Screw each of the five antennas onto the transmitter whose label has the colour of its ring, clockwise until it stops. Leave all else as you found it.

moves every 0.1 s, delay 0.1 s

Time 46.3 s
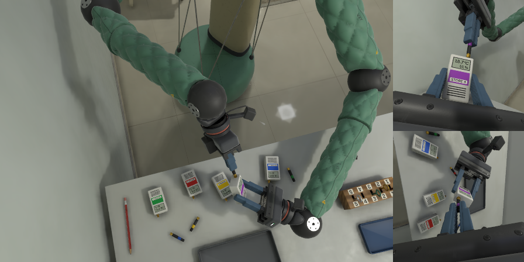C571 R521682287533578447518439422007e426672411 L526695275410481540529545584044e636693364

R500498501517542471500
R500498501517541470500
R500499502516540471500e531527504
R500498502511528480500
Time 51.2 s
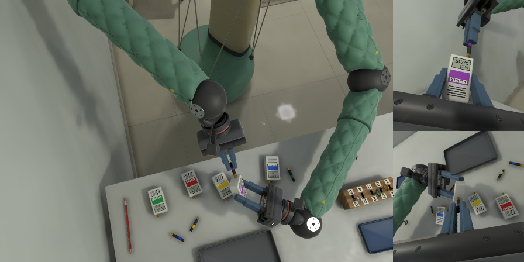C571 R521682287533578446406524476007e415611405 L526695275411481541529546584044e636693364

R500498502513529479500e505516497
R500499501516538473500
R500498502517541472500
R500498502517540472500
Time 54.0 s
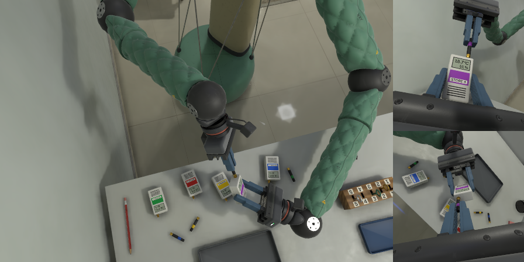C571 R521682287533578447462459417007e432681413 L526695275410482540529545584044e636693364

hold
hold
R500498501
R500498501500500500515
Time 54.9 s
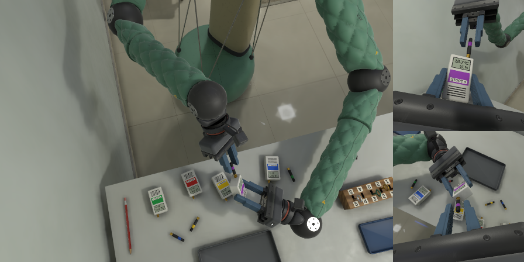C571 R521682287533578447437476426022e437685414 L526695275411481541529546584044e636693364

R498493505 L501500500
R495489507 L502502498
R493484510499499501500e494494499 L502504496500499500500
R489480510498496502500e489490498 L500504495502495499500
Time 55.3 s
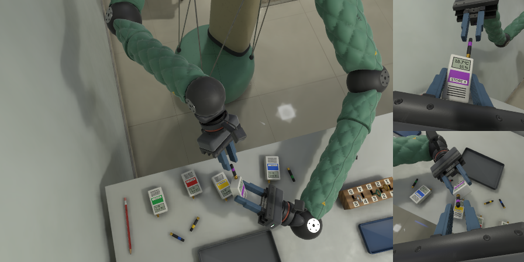C571 R520679289533578447438475426022e436685414 L526696273411481541529546584044e635694363

R484478509497494504500e485487498 L497502494504491497500
R480477507496491506500 L493498494506486496500
R477476504495488508500 L490493494508482496500
R477479502495488509500 L490492494509480495500
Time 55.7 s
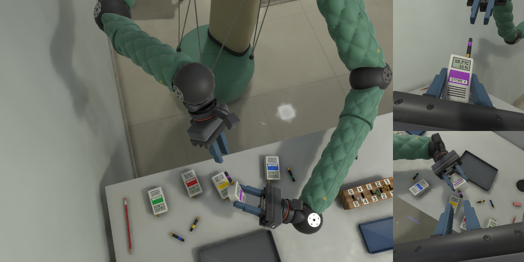C571 R513670292533577446448467421022e428681415 L524697270405483525517539591044e638693366

R481482501496489508500 L491492493510478495500
R486487501497492505500 L492494494511478495500
R491490501498495503500 L494496495513478496500
R496494501 L496497496513478496500
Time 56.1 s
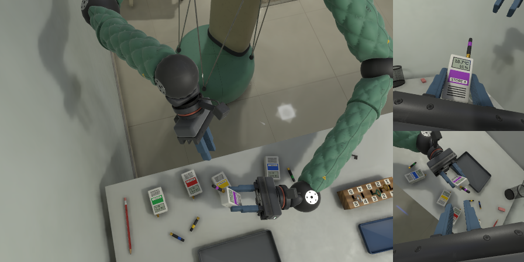C571 R505664291533578446463458417022e421675414 L520695267401489492489523597044e647691374

L498499497513477496500
L500502499513478496500
L501504501514478496500
L502506502515478495500
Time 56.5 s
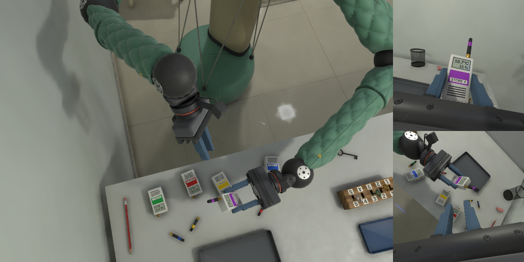C571 R504663291533578446465458417022e420674414 L519696265409500458459505591044e656685379

L504508504514478495500
L506510506515478495500
L508513509515478494500e504462481
L509514512515478494500
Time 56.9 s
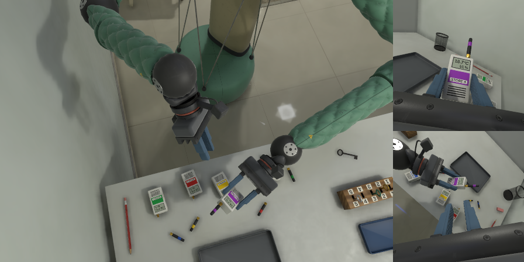C571 R504663291533578446465458417022e420674414 L521701267427518434432491572044e663669375

L510515515516477493500
L512515517516477493500
L514515519516477492500
L515515522516477492500
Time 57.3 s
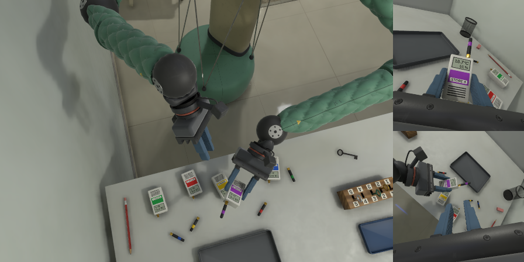C571 R504663291533578446465458417022e420674414 L526709273456542420410485542044e662656368

L514513524516478492500e486523494
L515513527516478492500
R500498502499499500500 L515512529516478492500
L513513526514481493500
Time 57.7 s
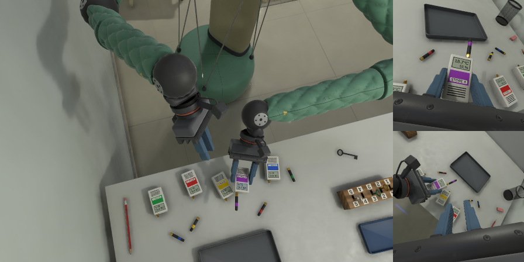C571 R505663291533578446465458417022e420674414 L533715283489564424401490507044e658660365

R499499502500500500500 L510516523512484494500
L507519516508489495500
R500498501 L503520509504494497500
L501518505502498499500
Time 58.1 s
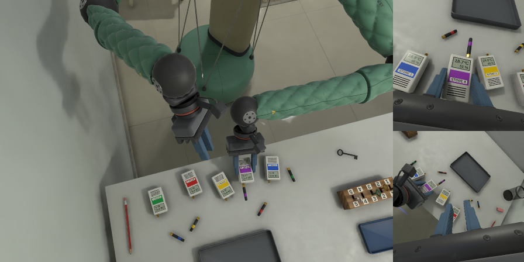C571 R504663291533578446465457417022e420674414 L537723291509574434401499486044e653671364

L500514503
L500507501500500500500
L500503501
hold
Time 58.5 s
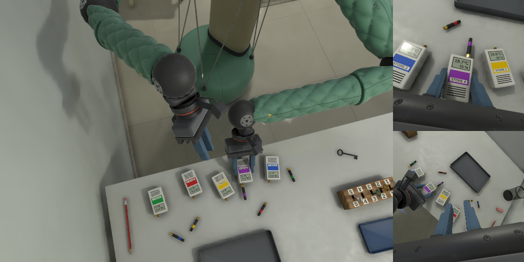C571 R504663291533578446465457417022e420674414 L537729292510575435401500484044e651675365

hold
hold
L500498501500500500516
hold
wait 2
